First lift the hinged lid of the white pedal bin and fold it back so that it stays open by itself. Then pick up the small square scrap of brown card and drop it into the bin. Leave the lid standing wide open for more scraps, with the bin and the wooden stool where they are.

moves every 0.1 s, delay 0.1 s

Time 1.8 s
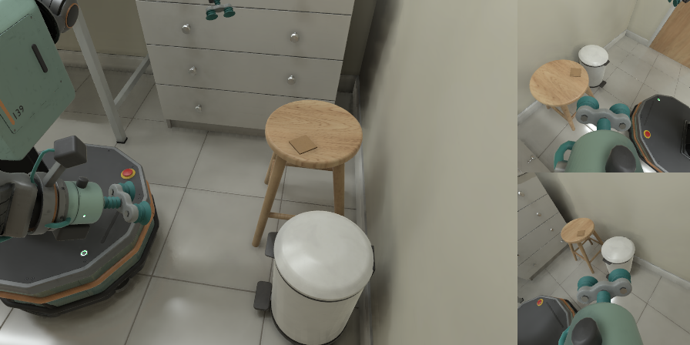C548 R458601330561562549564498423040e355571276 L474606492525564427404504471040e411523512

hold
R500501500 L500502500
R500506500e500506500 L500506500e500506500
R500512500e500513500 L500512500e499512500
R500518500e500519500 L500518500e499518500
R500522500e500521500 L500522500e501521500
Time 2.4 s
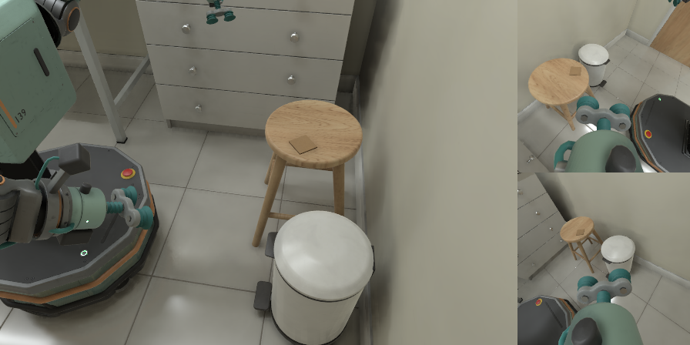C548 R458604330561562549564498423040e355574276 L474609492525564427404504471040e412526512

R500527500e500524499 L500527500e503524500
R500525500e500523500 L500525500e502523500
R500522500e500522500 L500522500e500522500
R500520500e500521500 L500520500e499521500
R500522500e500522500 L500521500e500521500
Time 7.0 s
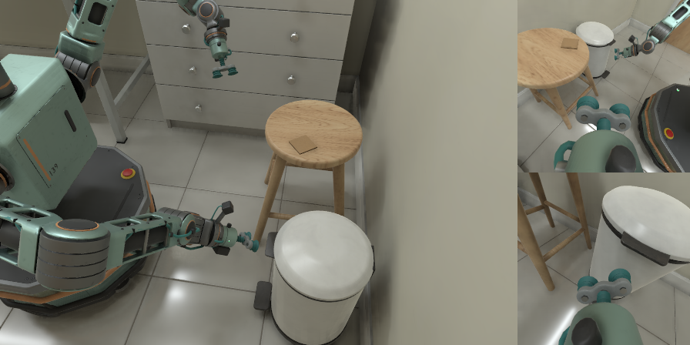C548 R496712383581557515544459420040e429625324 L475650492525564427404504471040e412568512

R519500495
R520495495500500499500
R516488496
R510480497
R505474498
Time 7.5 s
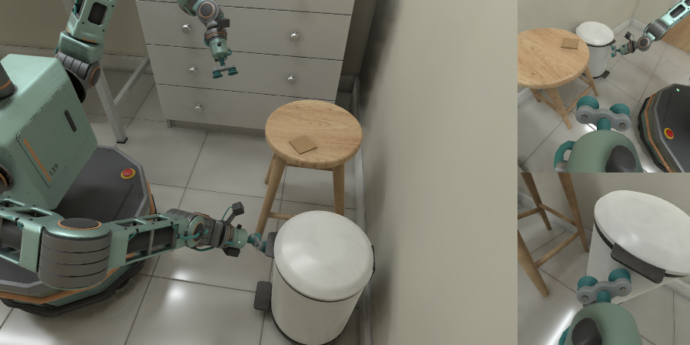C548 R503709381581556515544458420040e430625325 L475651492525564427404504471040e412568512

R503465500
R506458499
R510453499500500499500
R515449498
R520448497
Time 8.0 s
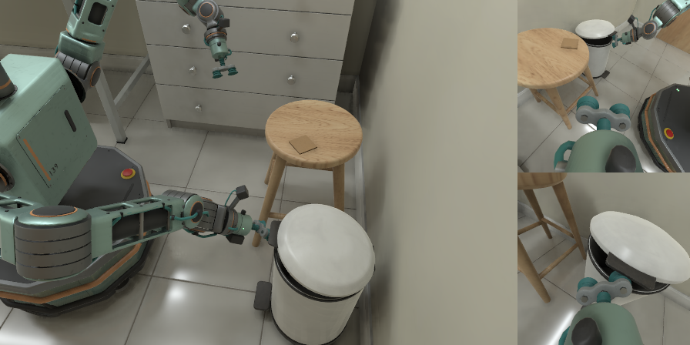C548 R506691381582556515544458420040e426614324 L475651492525564427404504471040e412568512

R524449496500500499500 L501500498501500500500
R528452494501500498500 L510500490505503499500
R532455493501500496500 L521501480510506499500
R536459489500500493500 L530501472514508499500
R538463487500500489500 L533501469516508499500
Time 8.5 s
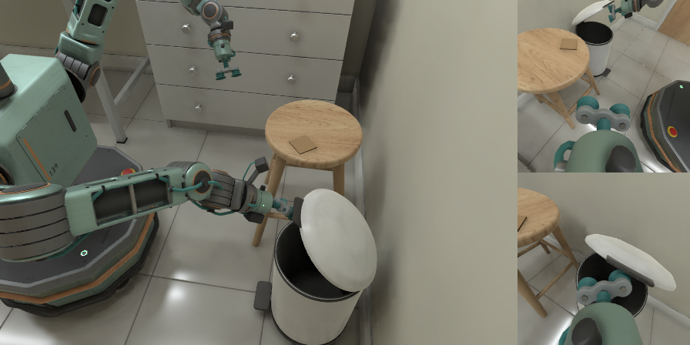C548 R519666378583553516542458420040e422604326 L479651488522569431403506475040e414568507

R541469484500500486500 L535501467517508498500
R543477481500501485500 L535501467516509498500
R543494475500502487500 L535501467516509498500
R541509471500503490500 L535501467517509497500
R538514469500504491500 L535502466517509497500e519519462
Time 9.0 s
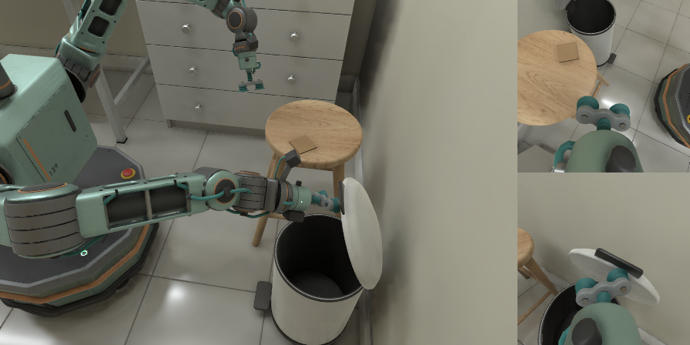C548 R541652370593534515531450419040e426609328 L497651472514586450401512494040e425572487

R535509471499504491500 L534502467516509498500e520523466
R531506475499504493500 L534502468516508498500
R528504480499503494500 L534501468516508498500
R525504485499502496500 L534501467516509498500
R523503489500502497500 L534502469516509497500
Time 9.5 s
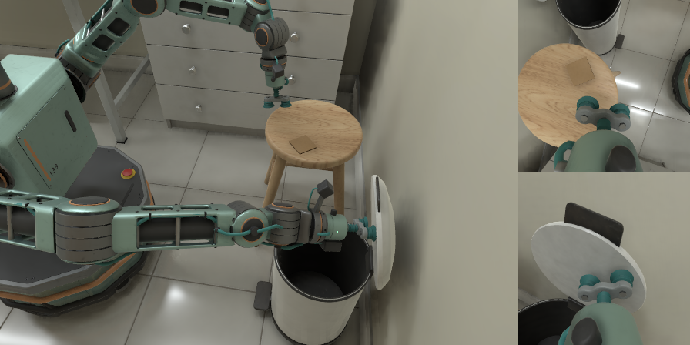C548 R559657356597522509519445419040e434625335 L515652455511597477402514514040e436584472

R520501494 L529503473514507497500
R515501497 L523502479511506498500
R508500499 L513501488
R503499499 L505500496
hold
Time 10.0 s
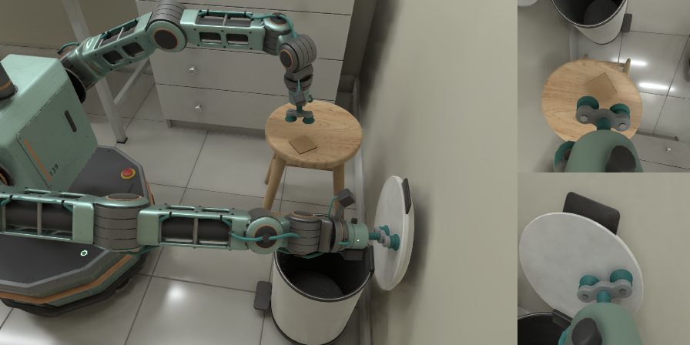C548 R568658353598520507517445418040e438639349 L528653443511599497405511529040e447602466

hold
hold
R491499500 L500510501500499500460
R480497500 L501521501
R472495498 L501527501500499500500
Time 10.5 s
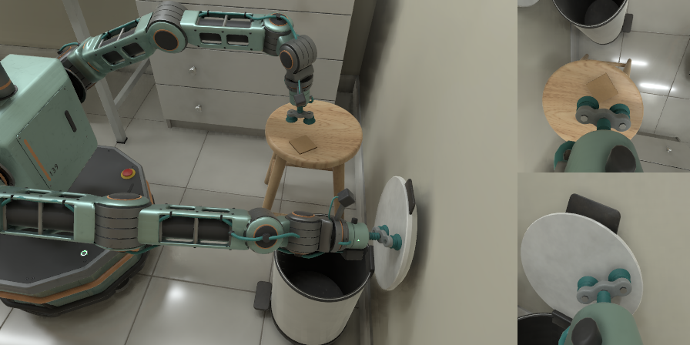C548 R567658353598519507517445418040e438637347 L529654443511599497405512528040e447602466

R463495494 L501531501500499500500
R453493487 L500534501500498500500
R448492480e466463450 L500529501
R449492475e464470455 L500523500e502510493
R451493471e462478457 L500517500e502509494
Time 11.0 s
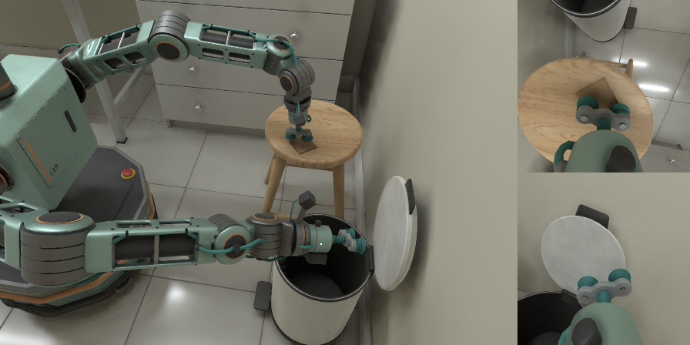C548 R547655348598519506516445418040e425617321 L529670444511599497404511526000e448606462

R453493468e460484458 L500514500
R455493466e460489461 L500507500
R459494467e460493465 L500502500
R466496471499500501500e465497471 L500491500
R474497477e473499479 L500478500
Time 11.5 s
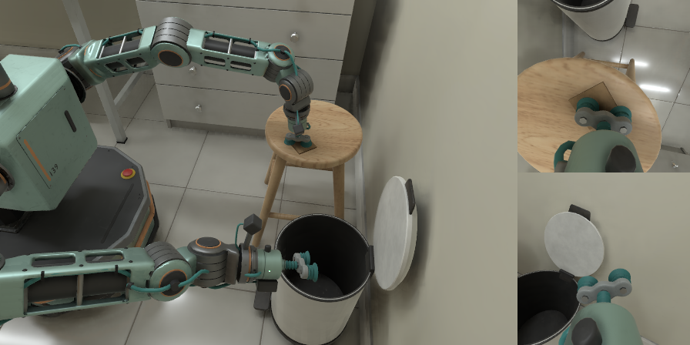C548 R523651332598519507516445418040e405609300 L529675444511599497404512526000e449609461

R485497487 L500464500
L500460500
L500472501500500500500
hold
hold
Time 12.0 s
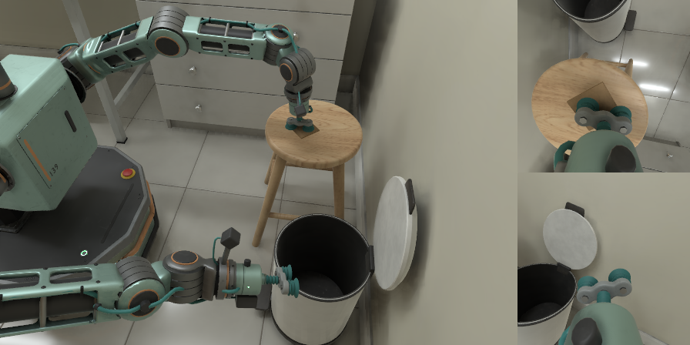C548 R516650325598520506517444419040e397608294 L529661444512599497404512526000e447604464

hold
hold
L500500500e497495499
Le494489498
L500499500e493487499
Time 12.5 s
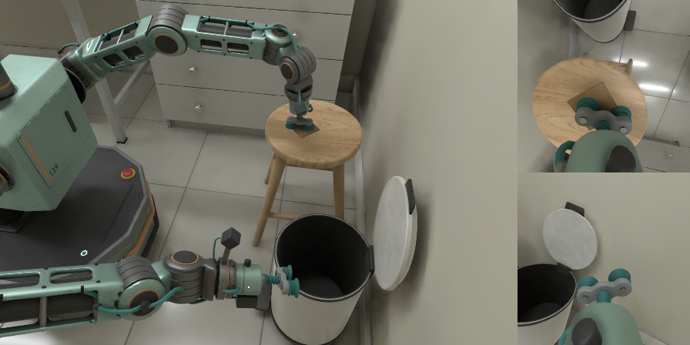C548 R516650325598520506517444419040e397608294 L529661444511599497404512526000e447603464

Le494488500
hold
Le497493501
hold
hold
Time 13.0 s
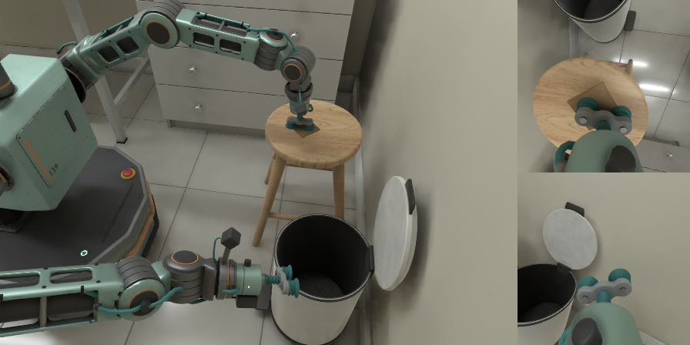C548 R516650325598520506517444419040e398608294 L529660444511599497404512526000e444598465

hold
Le503504503
Le505508503
Le507512502
Le510519500
L500500501e512525497
L497501501500500501500e511526494
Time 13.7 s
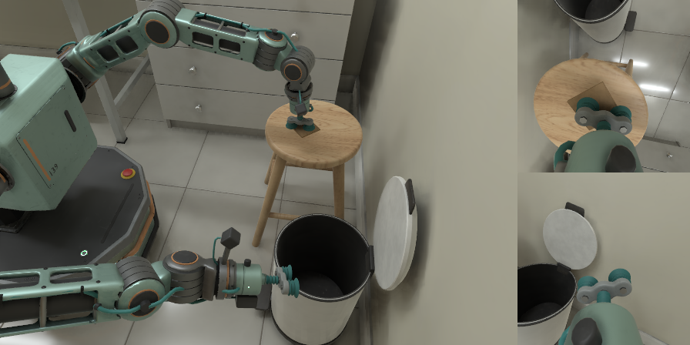C548 R516650325598520506517444419040e398608294 L530660444513599497404513525000e445599464

L498497489497500498500e505513495
L503494471494500494500e500502494
L506494457492501490500e484482480
L508495449490501487500e477471481
L507497446490500485500e506508506
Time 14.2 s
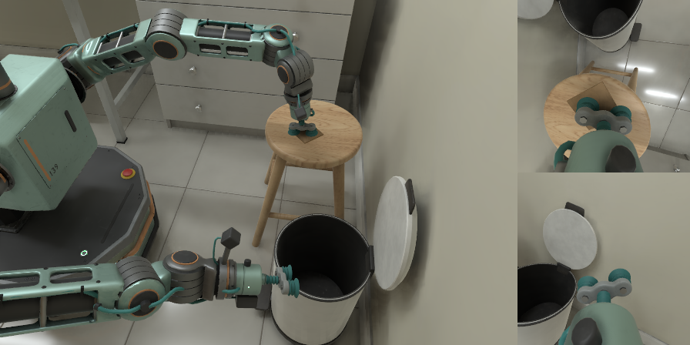C548 R516650325598520506517444419040e397608294 L531659433520597490406522525000e445603460

L507501445490500484500e516524510
L500508447491499486500
L490511446492498487500
L492516445493499486500
L502521446492500486500
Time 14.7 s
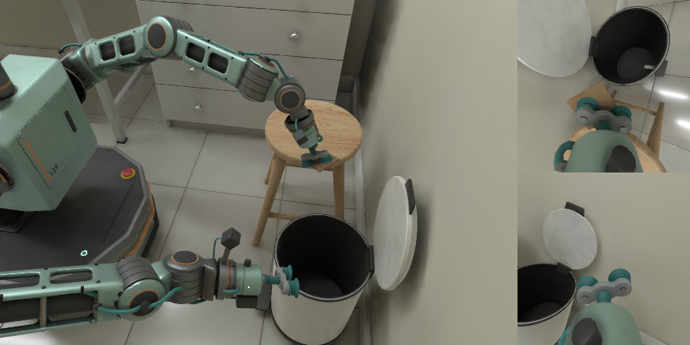C548 R516650325598520506517444419040e397608294 L536660405545585471416551519000e447607459

L507523449490500485500
L507528452489500485500
L506533456489501485500
L506537462489501485500
L505535470491501487500
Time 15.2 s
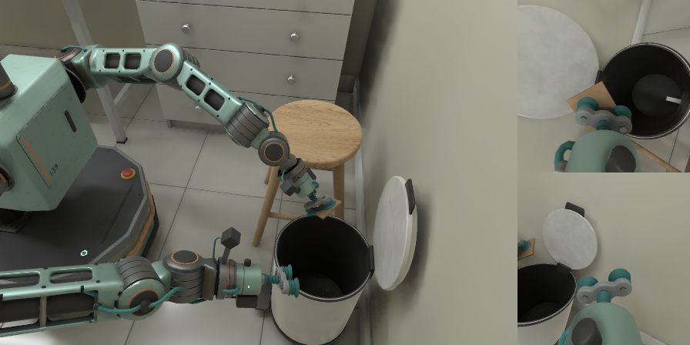C548 R516650325598520506517444419040e397608294 L539673379564565459432572509000e449622451

L503530478493501490500
L501519487495501493500
hold
hold
hold
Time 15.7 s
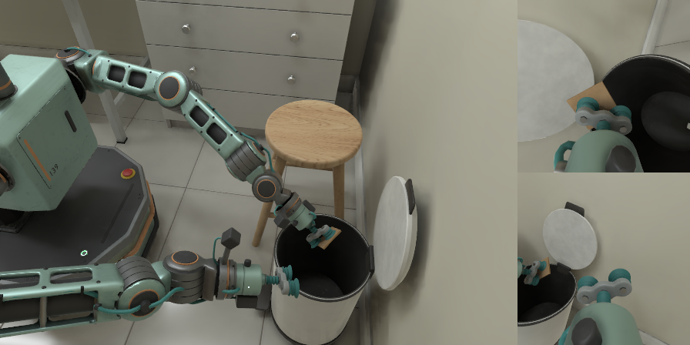C548 R516650325598520506517444419040e397608294 L541686369572550452444583502000e450636446

L500500500500500500530
hold
hold
hold
hold
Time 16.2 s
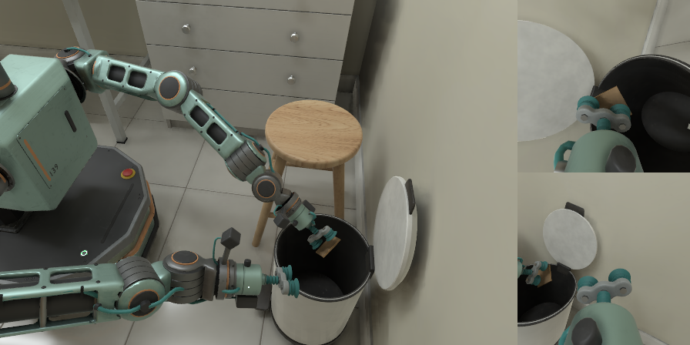C548 R516650325598520506517444419040e397608294 L541686369572550452444583502040e450636446

L499489500
L497473501
L492458505
L487451510
L480450514
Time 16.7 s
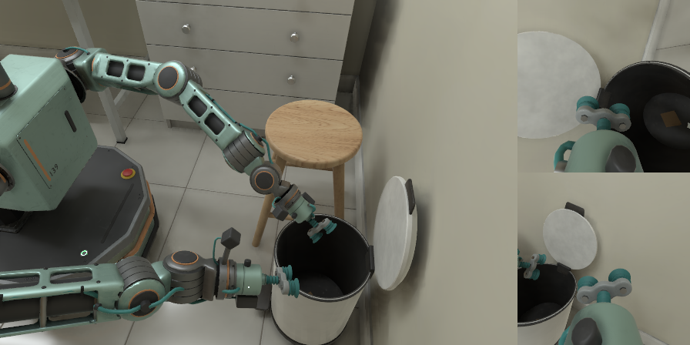C548 R516650325598520506517444419040e397608294 L539676370572550452444583502040e450628449

L475454517
L475462517
L479471514e496473525
L486483509
hold
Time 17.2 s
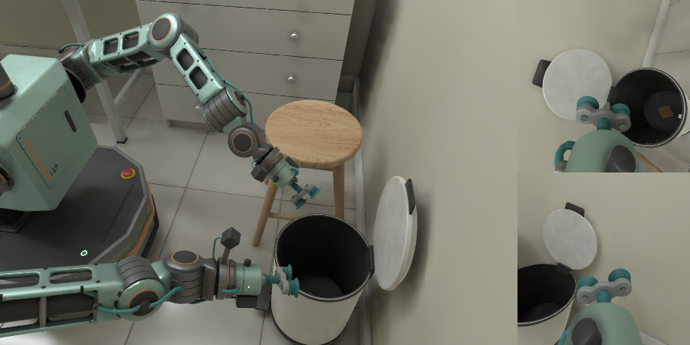C548 R516650325598520506517444419040e397608294 L527655378573549452444583501040e448606464

hold
hold
L500500501
hold
hold
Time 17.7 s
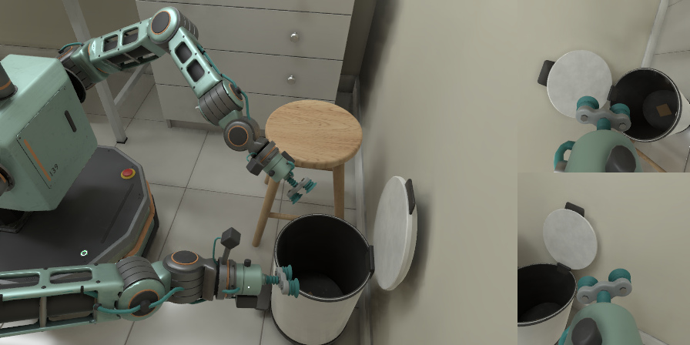C548 R516650325598520506517444419040e397608294 L526653379572550452444583502040e448605466

hold
hold
hold
hold
hold
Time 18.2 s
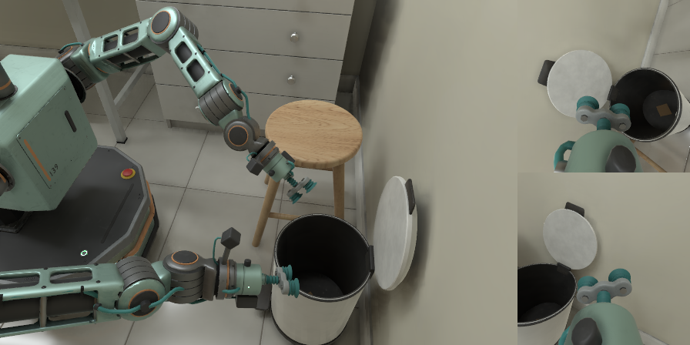C548 R516650325598520506517444419040e397608294 L526653379572550452444583502040e448605466

hold
hold
hold
hold
hold
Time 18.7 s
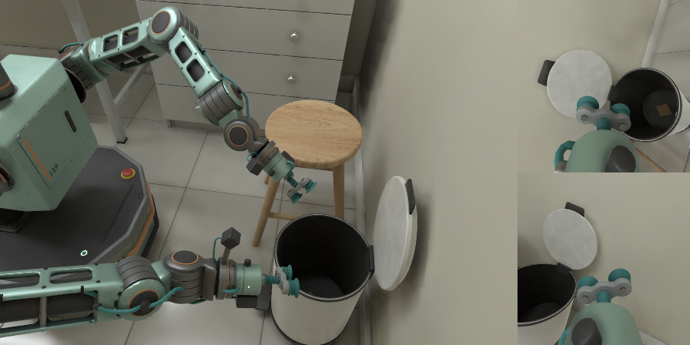C548 R516650325598520506517444419040e397608294 L526653379572550452444583502040e448605466

done
